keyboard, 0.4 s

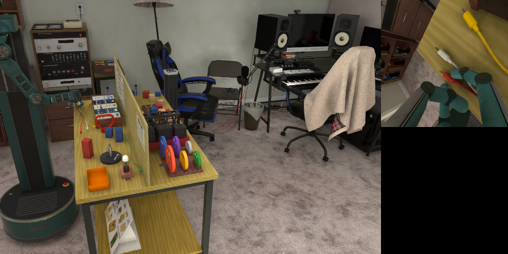R -850 953 2233, -23 81 53, 31 58 -75, 34, tips 0 29 106, 19 11 151, -20 12 153. Base. Camera 1792, 1 45 89, 100 -3 0

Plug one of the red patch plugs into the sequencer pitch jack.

> a2 r6 x14
